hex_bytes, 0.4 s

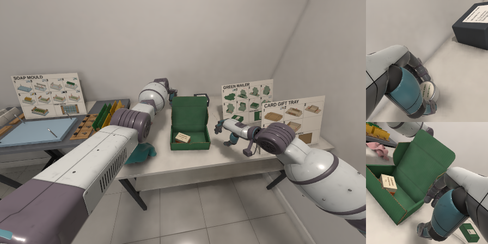R 204 482 421, -16 94 30, -44 -34 83, 50, tips 21 22 153, 30 93 154, 6 93 154. L -85 565 885, 3 100 8, -26 8 -96, 47, tips 21 -24 153, 30 -90 154, 6 -92 155. Base. Head 4 42. Camera 1408, 0 67 74, 100 0 0

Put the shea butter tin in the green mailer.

80080080080080080094A8008008008008008008008008007649A57658027FD81EBAF800800800800800800800800800800800800800800
